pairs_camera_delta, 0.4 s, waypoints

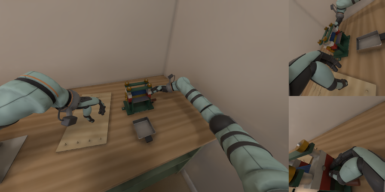R 38 -21 642, -87 45 -18, -29 -19 94, 7, tips 13 29 103, 20 44 103, 2 54 105. L -189 80 387, -4 78 63, -44 55 -71, 30, tips 12 -18 105, 20 -61 105, 5 -61 105. Base. Camera 475, 4 -78 -63

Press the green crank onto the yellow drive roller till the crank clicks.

R: position x=+4 y=+3 z=+4 rotation rx=-0.2 ry=+0.0 rz=-0.4 grip=-7 thumb thumb_x=+6 thumb_y=+36 thumb_z=-23 index index_x=-4 index_y=-16 index_z=-9 middle middle_x=+2 middle_y=-21 middle_z=-11 | L: position x=-1 y=+0 z=+1 grip=-1 thumb thumb_x=+0 thumb_y=-1 thumb_z=+0 index index_x=+0 index_y=+0 index_z=+0 middle middle_x=+0 middle_y=+0 middle_z=+0
